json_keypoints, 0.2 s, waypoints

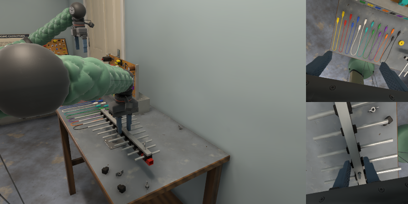R 708 -22 126, 0 -1 -100, -92 -39 0, 30. L 491 535 368, 0 0 -100, 47 -88 0, 110. Camera 674 -834 577, 17 91 -38, 98 -17 3
{"right": {"points": [708.2, -20.8, 246.4, 731.4, -11.6, 126.4, 685.4, -31.4, 126.4]}, "left": {"points": [491.6, 535.0, 487.6, 521.8, 477.8, 367.4, 461.1, 592.8, 367.9]}}

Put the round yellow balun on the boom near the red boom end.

{"right": {"points": [705.2, -14.5, 265.8, 728.9, -7.0, 145.8, 682.7, -26.4, 145.9]}, "left": {"points": [491.6, 534.8, 487.8, 521.7, 477.6, 367.6, 461.2, 592.7, 368.0]}}
